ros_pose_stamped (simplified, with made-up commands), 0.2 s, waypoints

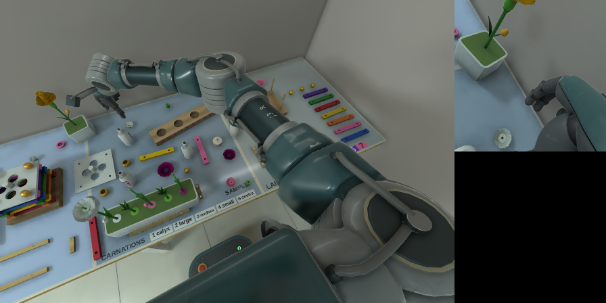R 705 133 108, 1 -1 -100, 88 47 1, 64, tips 15 7 125, 24 87 126, 7 86 126, -10 40 66, -21 39 60. Base. Head -26 60. Camera 115 -30 619, 44 -22 -87, -43 -90 0
pose: {position: {x: 0.7051, y: 0.1328, z: 0.1079}, orientation: {x: 0.516, y: 0.857, z: 0.001, w: 0.007}}
gripper: {position: 0.0644}
thumb: {thumb_x: 0.0152, thumb_y: 0.0071, thumb_z: 0.1246}
index: {index_x: 0.0240, index_y: 0.0867, index_z: 0.1259}
middle: {middle_x: 0.0065, middle_y: 0.0862, middle_z: 0.1257}
ring: {ring_x: -0.0097, ring_y: 0.0404, ring_z: 0.0661}
little: {little_x: -0.0210, little_y: 0.0388, little_z: 0.0595}
base: {forward: 0.0000, left: 0.0000, turn_left: 0.000}
head: {pan: -0.450, tilt: 1.051}

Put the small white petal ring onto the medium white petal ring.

pose: {position: {x: 0.7054, y: 0.1321, z: 0.1082}, orientation: {x: 0.516, y: 0.857, z: 0.000, w: 0.007}}
gripper: {position: 0.0650}
thumb: {thumb_x: 0.0151, thumb_y: 0.0072, thumb_z: 0.1246}
index: {index_x: 0.0240, index_y: 0.0869, index_z: 0.1259}
middle: {middle_x: 0.0065, middle_y: 0.0864, middle_z: 0.1258}
ring: {ring_x: -0.0098, ring_y: 0.0405, ring_z: 0.0660}
little: {little_x: -0.0208, little_y: 0.0387, little_z: 0.0595}
base: {forward: 0.0000, left: -0.0001, turn_left: 0.000}
